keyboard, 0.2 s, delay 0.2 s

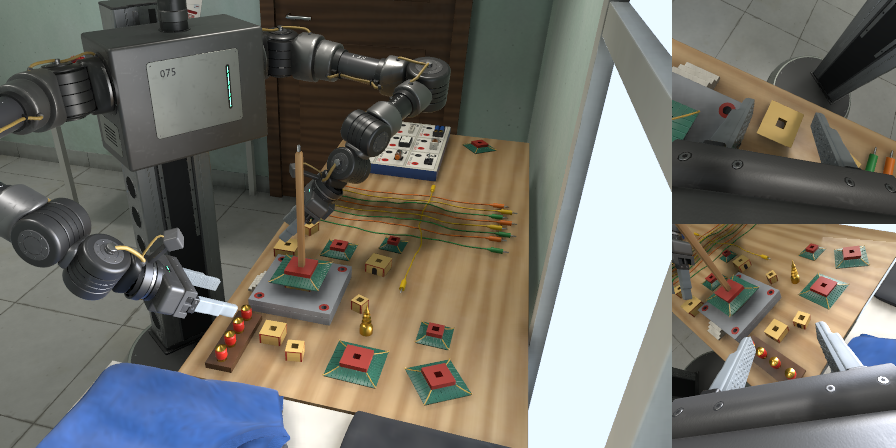R -187 603 784, 72 56 41, 49 0 -87, 71. L -104 692 1156, -66 75 3, 5 0 100, 67. Base. Camera 762, 0 51 86, 100 -1 0

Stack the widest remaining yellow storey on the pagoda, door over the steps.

L> w1 e4 j2
